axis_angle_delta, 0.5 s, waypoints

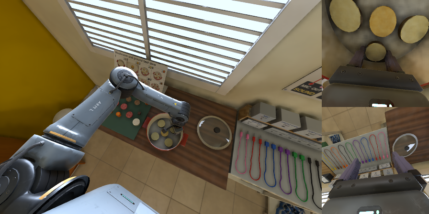R 413 -490 1196, 0 0 -100, 0 100 0, 94. L 429 37 807, 0 0 -100, 66 75 0, 59. Base. Head 29 64. Camera 214 30 1557, 38 21 -90, 48 -88 0

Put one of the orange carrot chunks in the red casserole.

right position: 0.0 0.0 0.0
left position: 0.0 0.0 1.7; rotation: 0.24 -0.82 0.53 0.1; gripper: 6.2
base: 0.0 0.0 0.0
